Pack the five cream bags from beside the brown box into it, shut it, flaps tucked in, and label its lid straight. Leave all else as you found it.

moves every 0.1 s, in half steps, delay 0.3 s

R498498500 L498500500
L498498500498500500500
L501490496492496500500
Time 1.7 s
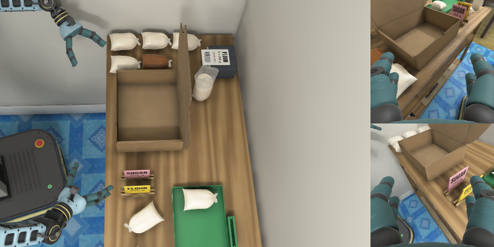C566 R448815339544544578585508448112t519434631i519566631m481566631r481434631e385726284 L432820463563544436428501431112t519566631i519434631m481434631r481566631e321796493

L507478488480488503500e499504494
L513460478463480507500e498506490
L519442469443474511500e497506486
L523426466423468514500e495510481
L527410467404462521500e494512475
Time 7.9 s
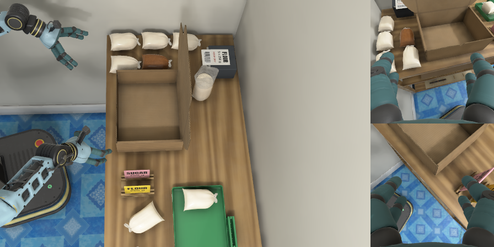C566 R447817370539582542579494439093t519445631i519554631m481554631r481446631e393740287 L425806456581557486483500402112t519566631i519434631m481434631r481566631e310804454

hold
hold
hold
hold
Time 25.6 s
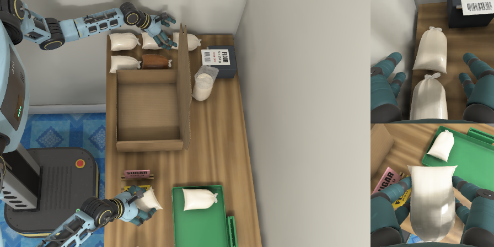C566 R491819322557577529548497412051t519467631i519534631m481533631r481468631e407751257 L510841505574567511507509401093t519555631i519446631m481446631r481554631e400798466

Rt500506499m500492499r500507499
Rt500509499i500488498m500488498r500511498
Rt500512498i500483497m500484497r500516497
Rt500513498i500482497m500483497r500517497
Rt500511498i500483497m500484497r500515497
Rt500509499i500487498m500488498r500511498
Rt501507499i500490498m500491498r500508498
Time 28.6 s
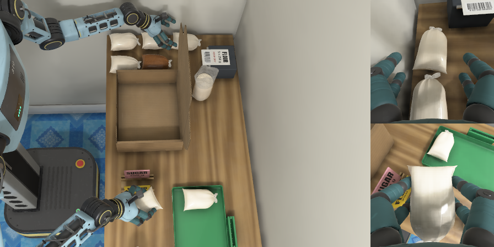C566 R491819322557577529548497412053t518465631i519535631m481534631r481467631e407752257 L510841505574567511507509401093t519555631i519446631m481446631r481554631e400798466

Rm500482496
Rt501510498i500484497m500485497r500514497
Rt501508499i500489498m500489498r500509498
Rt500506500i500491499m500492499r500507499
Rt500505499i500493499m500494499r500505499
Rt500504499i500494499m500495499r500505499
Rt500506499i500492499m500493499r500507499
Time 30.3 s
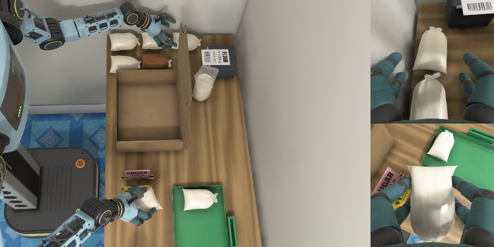C566 R491819322557577529548497412052t518466631i519534631m481533631r481467631e407752257 L510841505574567511507509401093t519555631i519446631m481446631r481554631e400798466

Rt500511498i500484497m500485497r500515497
Rt500512498i500483497m500484497r500515497
Rt500510499i500485498m500486498r500513498
Rt501508499i500488498m500489498r500509498
R497498505t501506500i500491499m500492499r500507499
R499498521498504499500t500505499i500493499m500494499r500505499
R500498545498508499500t500504500i500494500m500495500r500504500e523542517
R503498575498512499500t500505499i500492499m500493499r500506499e535574535
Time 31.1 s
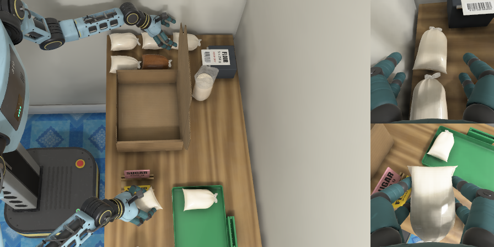C566 R491819322557577529548497412051t518467631i519534631m481533631r481468631e407752257 L510841505574567511507509401093t519555631i519446631m481446631r481554631e400798466

R508496603496518499500t500509499i500487498m500488498r500511498e550602556
R508496621495522497500t500512498i500482497m500483497r500516497e562618580
R509496632493524497500t500513498i500481497m500482497r500517497e570618603
R509496634495522497500t500511498i500484497m500485497r500514497
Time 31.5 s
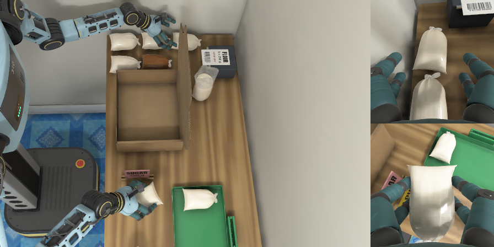C566 R492820330558577525544496410053t518465631i519535631m481534631r481467631e412762262 L510841505574567511507509401093t519555631i519446631m481446631r481554631e400798466

R509496635495522497500t501508499i500488498m500489498r500510498
R507500636495520497500t501506499i500491499m500492499r500507499
R507504636495520497500t500505499i500493499m500494499r500505499e559560646
R507506636495518497500t500504499i500494499m500495499r500505499e553542648
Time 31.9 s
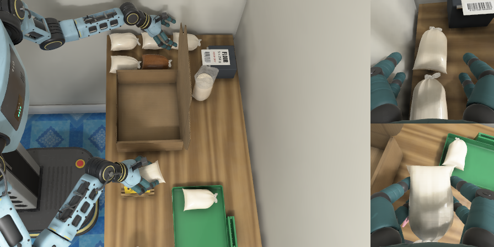C566 R494820351562577514531492405049t518467631i519533631m481532631r481469631e423781280 L510841505574567511507509401093t519555631i519446631m481446631r481554631e400798466

R509510635495518497500t500505500r500505500e548528649
R511514633498516499500t500508499i500489498m500490498r500510498e537516649
R511518627498516499500t500512498i500483497m500484497r500515497e528504643
R516526611498512499500t500514498i500481497m500482497r500518497e518494629
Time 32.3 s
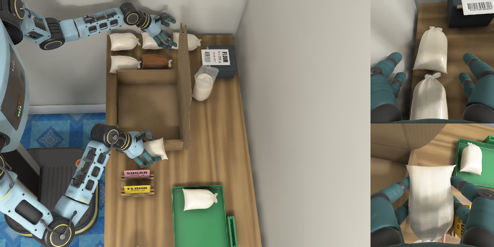C566 R496821374564577504520489403053t518465631i519535631m481534631r481467631e432789304 L510841505574567511507509401093t519555631i519446631m481446631r481554631e400798466

R520534594498510499500t500512498i500482497m500483497r500516497e512488610
R522546569500506498500t501509499i500486498m500487498r500512498e504486587
R526552547t501507500i500490499m500491499r500508499e501488566
R525562527502502500500t500505499i500492499m500493499r500506499e497490548
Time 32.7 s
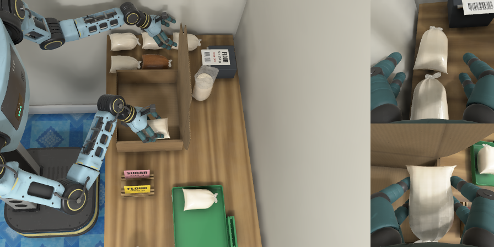C566 R499825394565576496510486402049t518467631i519533631m481532631r481469631e436789327 L510842505574567511507509401093t519555631i519446631m481446631r481554631e400798466

R522568513t500505499i500494499m500495499r500505499e497494538
R519574502t500504499i500494499m500495499r500504499e494498528
R515574494t500506499i500493499m500494499r500506499e492500520
R510568489t500509499i500487498m500488498r500512498e493502516
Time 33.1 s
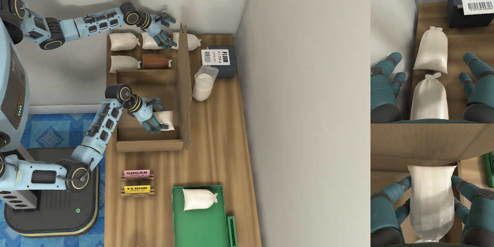C566 R504834402565576493507485401052t518466631i519534631m481533631r481467631e436787337 L510841505574567511507509401093t519555631i519446631m481446631r481554631e400798466

R507560488t500513498i500482497m500483497r500516497
R504548491r500517497
R503538493t500511498i500484497m500485497r500515497
Rt501505500i500492499m500492499r500507499
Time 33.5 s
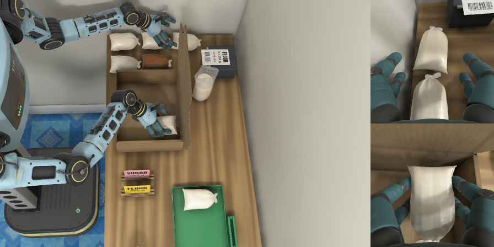C566 R506846402565576494507486401052t518466631i519534631m481533631r481467631e435788340 L510841505574567511507509401093t519555631i519446631m481446631r481554631e400798466

Rt501495500i500503500m500504500r500495500
R498500499t500490500i500510500m500511500r500488500
Rt500490500i500510500m500512500r500488500
Rt500492500i500509500m500511500r500490500
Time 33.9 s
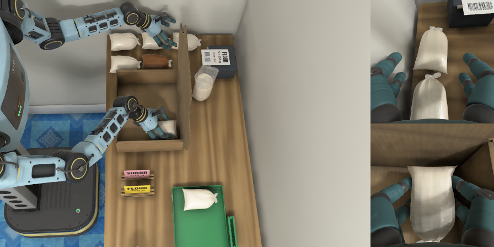C566 R507852402565576494508486401051t518466631i519534631m481533631r481468631e434788342 L510841505574567511507509401093t519555631i519446631m481446631r481554631e400798466

Rt500497500i500504500m500505500r500496500
Rm500501500
Rt500501500r500501500
Rm500499500
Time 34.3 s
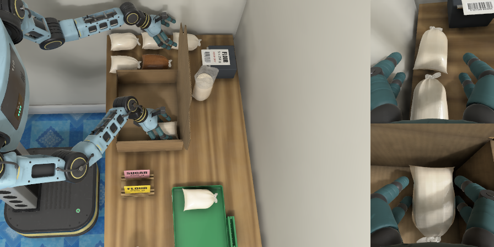C566 R507852402565576494508486401072t518455631i519544631m481545631r481455631e434788342 L510841505574567511507509401093t519555631i519446631m481446631r481554631e400798466

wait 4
R499500496
R499500494
hold
R499498496
hold
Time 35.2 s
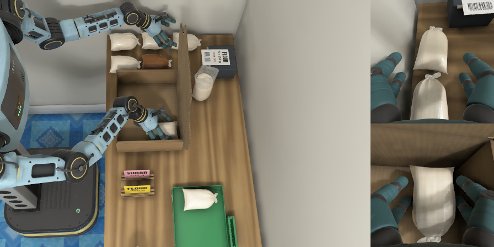C566 R507852402565576494508486401072t518456631i519544631m481545631r481456631e434788342 L510841505574567511507509401093t519555631i519446631m481446631r481554631e400798466

hold
Rm500499499
hold
hold
R497498497500500500500
Rm500502500
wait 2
Rm500502500
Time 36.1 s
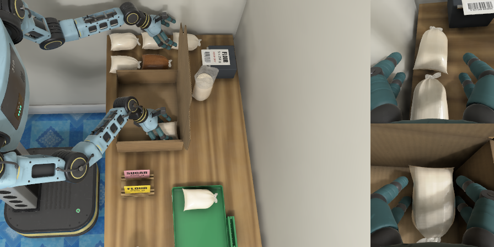C566 R507852401565576494507486401072t518456631i519544631m481544631r481456631e434788342 L510841505574567511507509401093t519555631i519446631m481446631r481554631e400798466

Rm500502500
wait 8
Rm500502499
hold
hold
hold
Rm500501500
hold
hold
hold
hold
hold
hold
Rm500500501
hold
hold
Rm500499500
hold
hold
hold
hold
hold
R496482499 L510508498
R490464500 L522518499
R486444501 L537528499
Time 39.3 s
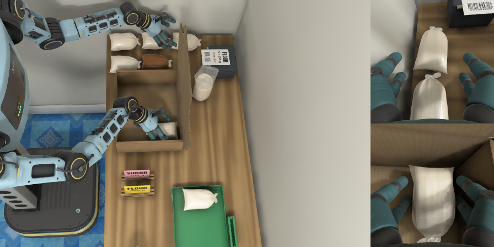C566 R507852401565576494507486401072t518456631i519544631m481544631r481456631e434788341 L510841505574567511507509401093t519555631i519446631m481446631r481554631e400798466

R482432502 L546534502500502500500
R478418501e511500477 L549538501
R472410503e513496478 L549538501500502500500t500495500i500505500m500505500r500495500
R467404502 L543534500t500489500i500511500m500511500r500489500
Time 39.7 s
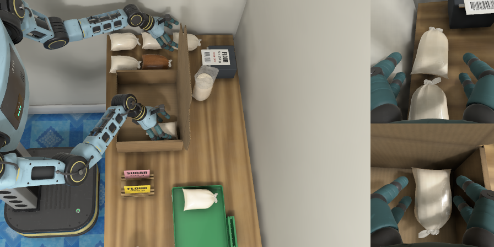C566 R506845402565576494508486401072t518456631i519544631m481544631r481456631e434789338 L515846506574567511507509401093t519555631i519446631m481446631r481554631e406796466

R467406502 L535528500t500489500i500511500r500489500
R471422501 L527522500t500498500i500505500m500505500r500495500
R478440501 L518516500t500498500i500503500m500503500r500497500
R488464501 L510508500t500497500i500505500m500505500r500495500
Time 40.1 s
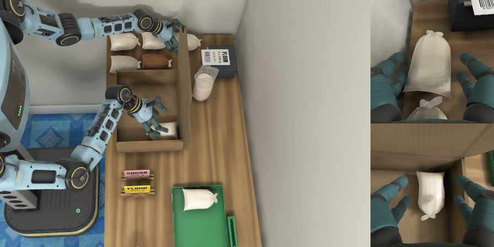C566 R501830402565576495508486401072t518456631i519544631m481544631r481456631e436788334 L523852506574567510506508401076t519546632i519453631m481453631r481546631e418790467

L504502499t500491500i500512500m500512500r500488500
Lt500499500i500502500m500503500r500498500
Lt500495499i500508499m500510499r500492499
Li500505500m500500499r500495500
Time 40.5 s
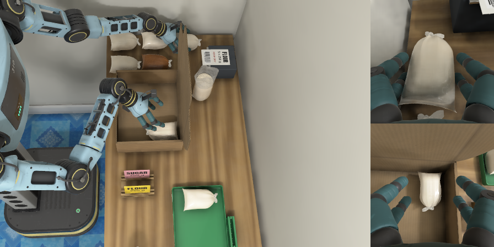C566 R499822403565576494508486401072t518456631i519544631m481544631r481456631e436788334 L526855507574566510506509401066t519542632i519459631m481457631r481541631e424786467

Li500505500m500499500r500495500
Lt500495500i500505500m500499500r500495500
hold
Lt500495500i500505500r500495500
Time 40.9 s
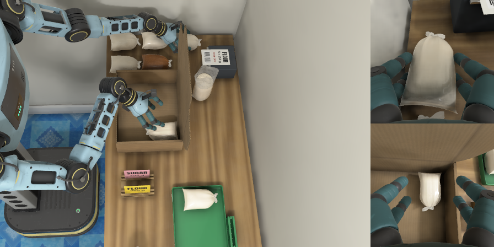C566 R499822403565576494507486401072t518456631i519544631m481544631r481456631e436788334 L526855507574567510506509401061t519539631i519462631m481457631r481538631e424786467

Lt500498500i500503500m500504501r500497500
Lt500494499i500510499m500511500r500491499
Lt500489499i500517498m500518499r500484498
Lt500488498i500519497m500520498r500481497
R497498495 L495494497t500487499i500519497m500519498r500481497
R495490481501494498500 L486482495t500487498i500518496m500518497r500481496
R491478461501484498500 L476464493t500487498m500518497
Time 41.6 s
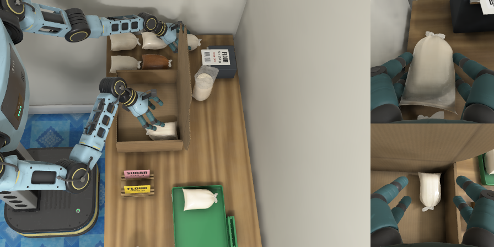C566 R499822403565576494507486401072t518456631i519544631m481544631r481456631e436788334 L526855507574567510506509401055t518536631i519465631m481461631r481535631e424786467

R484460434501472496500e506506402 L465444490i500516497m500517498
R479446410503464493500e502498370 L456426488t500491499i500512498m500513499r500486498
R479440394503458493500e495488347 L449414483t500493500i500509499m500509500r500489499
R481438385503454493500t500506500i500495500m500495500r500506500e484474335 L442404481t500495500i500506499m500507500r500492499
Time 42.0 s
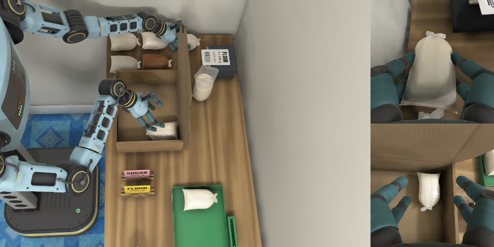C566 R498820400566575498512486402072t518456631i519544631m481544631r481456631e436789326 L524852507574567510506508401047t518532631i519469630m481464630r481532631e417791467

R488440380502452491500t500512500i500489500m500489500r500512500e472458330 L424408475t501495500i500505500m500506500r500493499e411528505
R493444374502450491500t500512500i500489500m500489500r500512500e461438326 L405418473t501496500i500504500m500505500r500494500
R502450368502450491500t500511500i500489500m500489500r500512500e447418328 L392432468r500494499
R507452365502450491500t500505500i500495500m500495500r500505500e437396336 L390442469502502500500t500494499i500508499m500508500r500491499
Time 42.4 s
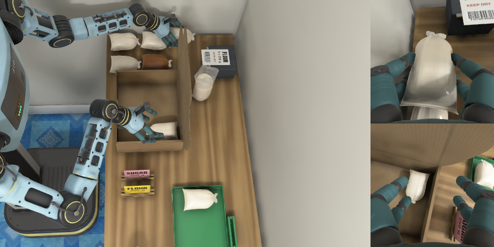C566 R495811383567573515535487407067t518459631i519542631m481542631r481458631e434786300 L516839504574567510506509401049t518533631i519468631m481463631r481533631e403797467

R513456365502452491500t500504500i500495500m500495500r500505500 L406456475t500491498i500511498m500512499r500488498
R515462371503456493500t500503499i500495499m500495499r500505499 L430468482i500512497m500513498r500486497
R514468394503464493500t500507499i500490498m500490498r500510498 L458482489500500500500i500511498r500487498
R514474421503474495500t500500501i500498500m500499500r500501500 Lt500494499i500509498m500509499r500490498
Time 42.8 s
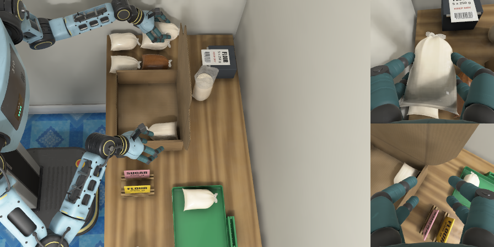C566 R496803362563569535559486421045t518471631i519532631m481531632r481470631e425771272 L499828499574567511506509401050t519533631i519467631m481463631r481534632e385800466

R510482455t500498500 Lt500495500i500506500m500506500r500493499
Rr500496501 Lt500496500i500505500m500505500r500494499
Rt500499500 Lt500496500i500504500m500505500r500495500
Ri500501500 Lt500494499i500507499m500507499r500492499
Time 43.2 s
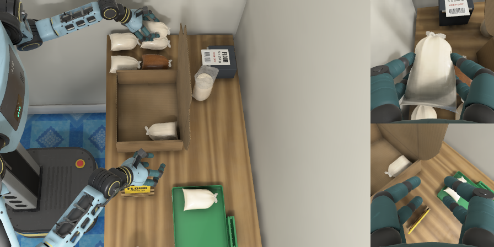C566 R498798346557567548574485434035t518474631i519525631m481526631r481475630e416757261 L492825497574567511506510401048t518533631i519468631m481464631r481533631e380800465

Lt500492499i500510498m500511499r500489498
Lt500491499i500512498m500513499r500487498
R498500499 Lm500512499
Lt500493498i500509498m500510499r500489498
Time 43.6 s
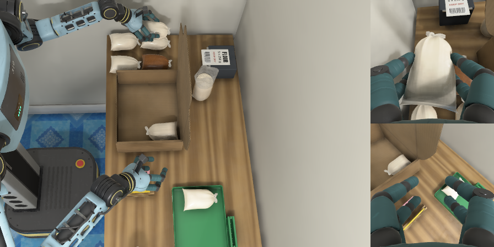C566 R498797344556567549574485435039t518472631i519528631m481528631r481472631e416756261 L492825497574567511506509401048t518533631i519468631m481463631r481533631e380800465

L499498496t500495499i500507499m500507500r500492499
Lt500496499i500505499m500506500r500494499
Li500504500m500505500
Li500506499m500507499r500493499
Lt500492499i500510498m500511499r500489498
Lt500490499i500513498m500514499r500486498
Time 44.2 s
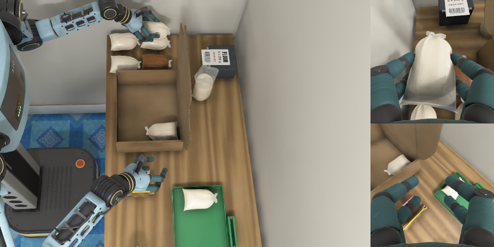C566 R498798344556567549574485435039t518472631i519528631m481528631r481472631e416756261 L492825497574567511506510401050t518533631i519467631m481462631r481534631e380800465

Li500513498
Lt500492499i500511498m500512499r500487498
Lt500494499i500508499m500509499r500491499
Lt500495499i500506499m500507499r500493499
Lt500496499i500505499m500505499r500494499
Lt500496499i500504499r500495499
Li500506499m500507500r500493499
Lt500492499i500510498m500511499r500489498
Lt500490499i500513498m500514499r500486498
Lt500489498i500514497m500515498r500485497
Lt501491499i500512498m500513499r500487498
Lt501494499i500509499m500509499r500490498
Li500507499m500508499r500492498
Lt500496500i500506500m500506500r500493499
Lt500496500i500505500m500505500r500494500
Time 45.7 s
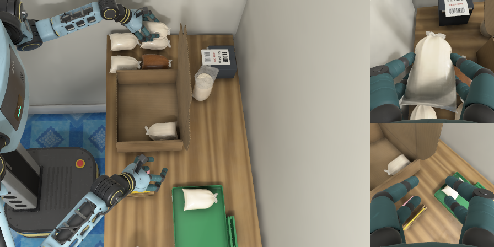C566 R498798344556567549574485435039t518472631i519528631m481528631r481472631e416756261 L492825497574567511506510401047t519532631i519468631m481464631r481532631e380800465

Lt500496500i500504500m500505500r500495500
Lt500494499i500508499m500508500r500491499
Lt500492499i500510498m500511499r500488498
Lt500491499i500512498m500513499r500487498
Li500511498m500512499
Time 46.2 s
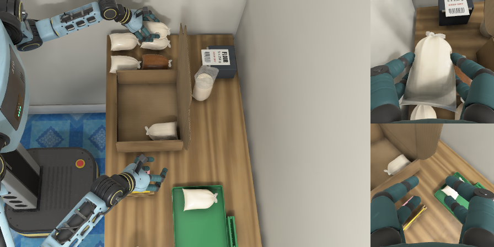C566 R498798344556567549574485435039t518472631i519528631m481528631r481472631e416756261 L492825497574567511506509401049t518533631i519468631m481463631r481533631e380800465

Lt500494499i500508499m500509499r500490498
Lt500495499i500507499m500508499r500492498
Lt500496499i500505499m500506500r500494499
Lt500496499i500504499m500505499r500494499
Li500506499m500506499r500493499
Lt500494499i500508499m500509499r500491499
Lt500491499i500513498m500514499r500486498
Lt500490499i500514498m500514499
Li500512498
Lt500493499i500509498m500510499r500490498
Lt500495499i500507499m500507500r500492499
Lt500496499i500505499m500506500r500494499
Lt500496500i500504500m500505500
Li500505499
Lt500493499i500509499m500509499r500490499
Lt500492499i500511498m500512499r500488498
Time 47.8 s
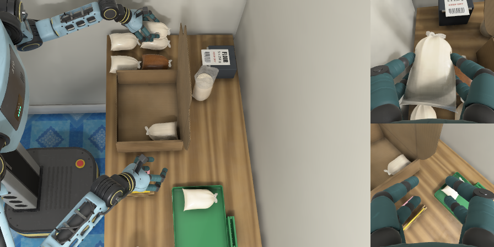C566 R498798344556567549574485435039t518472631i519528631m481528631r481472631e416756261 L492825497574567511506510401049t518533631i519468631m481463631r481533631e380800465

hold
Li500510498m500511499r500489498
L497496495t501495499i500507499m500507499r500492499
L498496476i500505499m500506499r500494499
L500496449502498500500t500496499i500504499m500505499
L504496413502496500500i500505499m500506500
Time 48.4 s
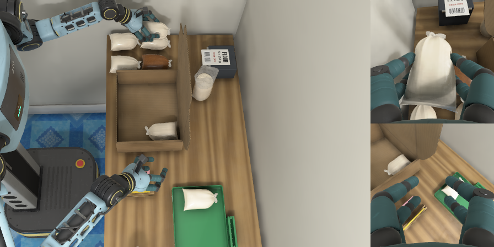C566 R498798344556567549574485435039t518472631i519528631m481528631r481472631e416756261 L492825497574567511506510401049t518533631i519468631m481463631r481533631e380800464

L506496386502494500500t500493499i500509499m500510500r500490499
L508496369502494500500t500491499i500513498m500513499r500487498
L508494360502494500500t500490499i500514498m500514499r500486498
L508494358502494500500t500492499i500511498m500512499r500488498
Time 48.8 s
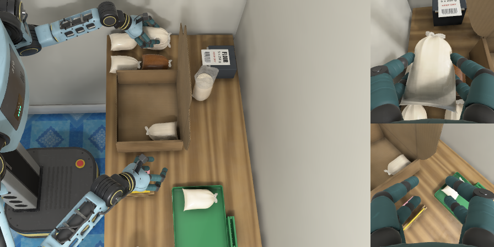C566 R498798344556567549574485435039t518472631i519528631m481528631r481472631e416756261 L493825485573567513508510401050t518533631i519467631m481462631r481533631e380803457

L508496360502494500500t500494499i500508499m500509499r500491498e507504408
L511500364502494500500t500496499i500506499m500507499r500493498e508500412
L513508374502494500500i500504499m500505499r500494499e510496420
L515524398502494500500t500496500m500505500r500494500
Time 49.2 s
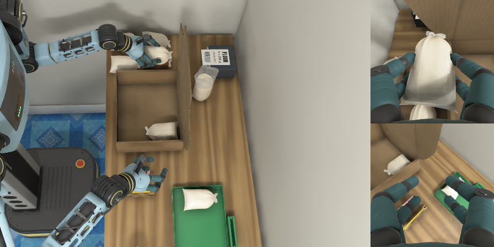C566 R498798344557567549574485435039t518472631i519528631m481528631r481472631e416756261 L494825462573567517512512401048t518532631i519468631m481464631r481533631e380805441

L517540426t500494500i500507499m500508500r500491499
L518558457t500491499i500512498m500512499r500487498
R497498503 L519572477500500500500t500490498i500513498m500514498r500486497
L516578496t500492499i500511499m500512499r500488498
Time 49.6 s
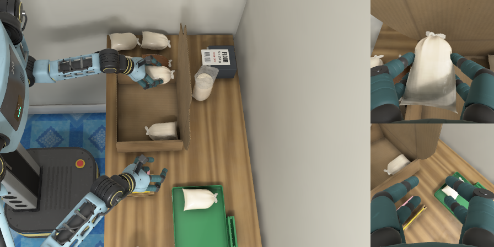C566 R498798344557567549574485435039t518472631i519528631m481528631r481472631e416756261 L497828444572566521515514402050t518533631i519467631m481462631r481534631e382804429

L512578505t501494499i500508499m500509500r500491499
L509570510t501496499i500506499m500506500r500493499
L507562511i500505499m500505500r500494499e513502513
L502552508t500496499i500504499r500495499e513500511
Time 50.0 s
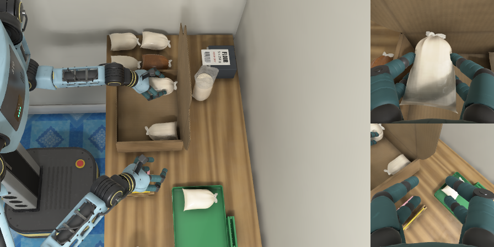C566 R498798344556567549574485435039t518472631i519528631m481528631r481472631e416756261 L501841441572566521515514402048t518532631i519468631m481463631r481533631e384804428

L501540504t500496500m500505500e510500508
L500522502t500501500i500499500m500502500r500499500e507500503
Lt500507500i500493500m500497500r500506500e504500501
L498500500500498500500t500510500i500490500m500494500r500509500
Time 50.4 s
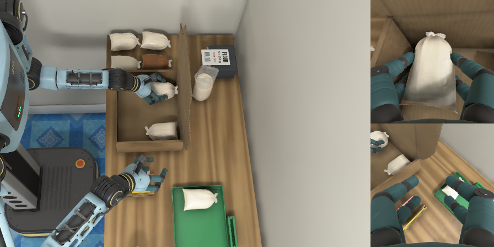C566 R498798344557567549574485435039t518472631i519528631m481528631r481472631e416756261 L502850442572566521515514402050t519533631i519467631m481462631r481534631e386804429

Lt500509500i500490500m500494500r500509500
Lt500505500i500494500
Lm500498500r500503500
hold
